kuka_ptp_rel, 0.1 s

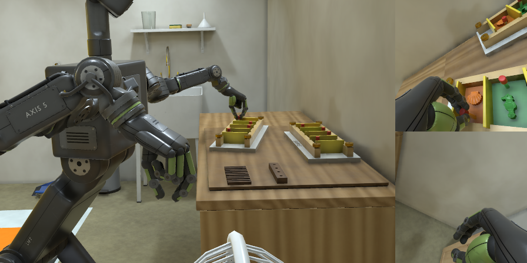R joints 142 104 -116 117 84 -80 10, 369 -454 187, 0 0 -100, 100 9 0, 14, tips 15 32 124, 24 61 126, 7 62 125, -10 40 66, -21 39 60. L joints 130 110 -108 60 81 -63 -21, 246 805 90, 3 2 -100, -85 -52 -3, 4, tips 16 -38 124, 24 -57 125, 7 -58 125, -10 -43 56, -22 -42 51. Torso joints 403. Base. Camera 624 -1144 445, -27 94 -21, 96 27 -3

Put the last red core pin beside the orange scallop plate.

L: PTP_REL {A1 0.02, A2 0.04, A3 -0.29, A4 -0.01, A5 0.12, A6 0.24, A7 -0.01}
L: GRIP(0.0)
